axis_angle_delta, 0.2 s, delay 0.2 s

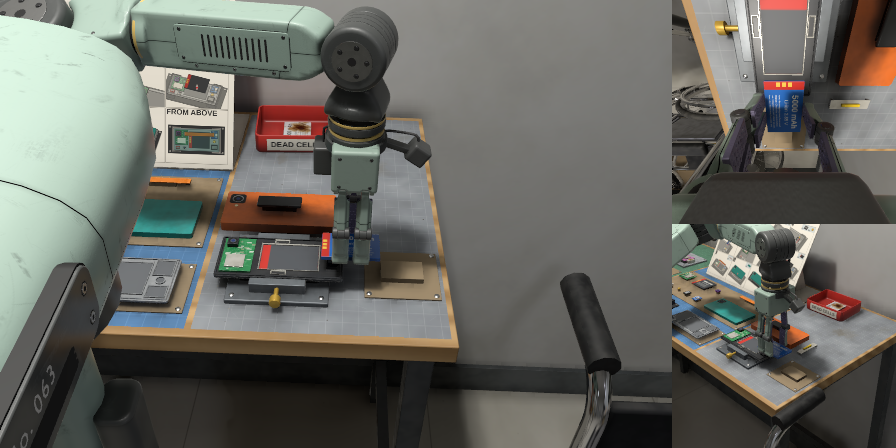R 489 -322 64, 0 0 -100, 100 -5 0, 47. Base. Camera -126 -280 559, 79 -3 -61, -2 -100 3

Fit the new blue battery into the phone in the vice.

position: 0.3 7.3 -0.5; rotation: 0.84 0.55 -0.01 0.5; gripper: 3.8
base: 0.0 0.0 0.0
